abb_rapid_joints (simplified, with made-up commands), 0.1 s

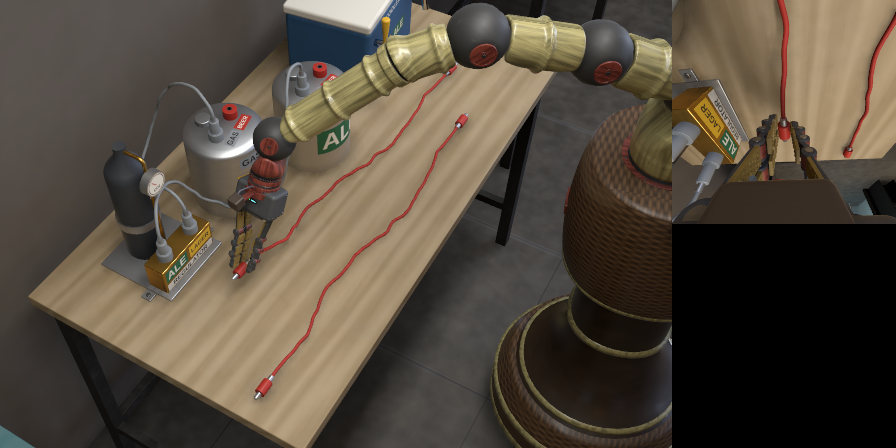R joints -22 65 0 60 28 40 110, 811 398 83, 16 38 -91, -95 31 -3, 19. Torso joints 251. Base. Camera 314 1349 1460, 19 -61 -77, -96 -29 -1
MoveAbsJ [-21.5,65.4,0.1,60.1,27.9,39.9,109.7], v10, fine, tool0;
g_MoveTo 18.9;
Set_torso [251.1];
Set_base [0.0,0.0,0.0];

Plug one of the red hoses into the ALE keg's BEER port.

MoveAbsJ [-21.9,59.1,0.4,65.5,16.7,39.8,110.5], v300, fine, tool0;
g_MoveTo 0.1;
Set_base [0.0,-0.1,0.0];
